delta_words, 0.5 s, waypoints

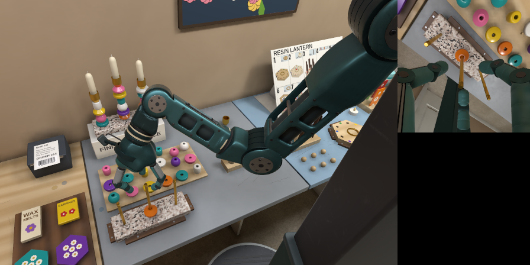R -133 557 405, 0 100 0, 77 0 63, 53, tips 0 -35 152, 30 17 152, -30 17 152. Base. Camera 730, 2 68 73, 100 -3 0

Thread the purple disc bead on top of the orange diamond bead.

R left 80 down 8 away 55 cw 7 tipright 1 open 2t500499500i501500500m499500500 B500500500
